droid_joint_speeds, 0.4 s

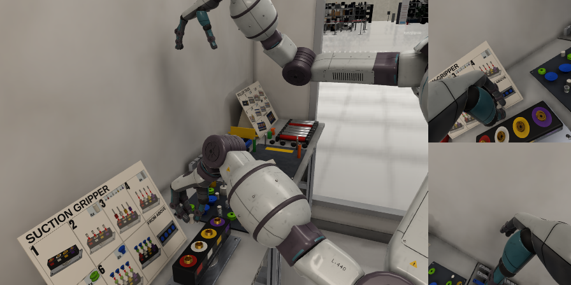R joints 97 11 -34 76 33 -111 31, 836 -54 582, 0 0 -100, 100 0 0, 119, tips 21 -14 152, 30 130 154, 6 130 155. L joints 35 47 -16 114 37 -83 29, 667 350 145, 0 0 -100, -100 -2 0, 5, tips 22 -44 153, 33 -70 155, 9 -69 155. Torso joints 543. Base. Camera 262 1032 670, 40 -84 -36, -91 -42 -4

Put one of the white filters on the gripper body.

[0.00, 0.00, 0.00, 0.00, 0.00, 0.00, 0.00, 0.00, 0.000, 0.000, 0.000, 0.000, 0.000, 0.000, 0.000, 0.000, 0.000, -0.39, 0.33, 0.39, 0.01, 0.33, 0.25, -0.20, 1.00, 0.000, 0.000, 0.000, 0.000, 0.000, 0.000, 0.000, 0.000, 0.000, 0.000, 0.000, 0.000, 0.000]
